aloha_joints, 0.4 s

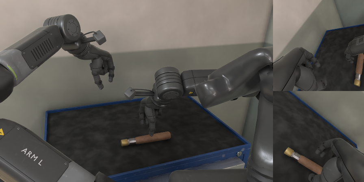R joints 122 -1 -88 92 -102 85 -97, 440 150 71, 0 1 -100, 97 22 0, 54, tips 15 12 124, 24 82 126, 6 81 125, -10 41 65, -22 40 58. L joints -10 125 41 92 136 -63 -7, 479 288 219, 4 -15 -99, -85 52 -11, 21, tips 15 -21 124, 15 -72 125, 6 -43 74, -10 -40 66, -22 -39 59. Torso joints 207. Camera -214 222 494, 91 -5 -41, -4 -100 1
[-0.168, 2.181, 0.710, 1.598, 2.376, -1.107, -0.118, 0.22, 0.015, -0.021, 0.124, 0.015, -0.072, 0.125, 0.006, -0.043, 0.074, -0.010, -0.040, 0.066, -0.022, -0.039, 0.059, 2.127, -0.022, -1.535, 1.614, -1.783, 1.475, -1.690, 0.57, 0.015, 0.012, 0.124, 0.024, 0.082, 0.126, 0.006, 0.081, 0.125, -0.010, 0.041, 0.065, -0.022, 0.040, 0.058, 0.207]

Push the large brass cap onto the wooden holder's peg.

[-0.169, 2.180, 0.710, 1.597, 2.376, -1.107, -0.120, 0.22, 0.015, -0.021, 0.124, 0.015, -0.072, 0.125, 0.006, -0.043, 0.074, -0.010, -0.040, 0.066, -0.021, -0.039, 0.059, 2.195, 0.056, -1.463, 1.659, -1.701, 1.539, -1.731, 0.58, 0.015, 0.011, 0.124, 0.024, 0.082, 0.126, 0.006, 0.082, 0.125, -0.010, 0.041, 0.066, -0.021, 0.040, 0.059, 0.207]
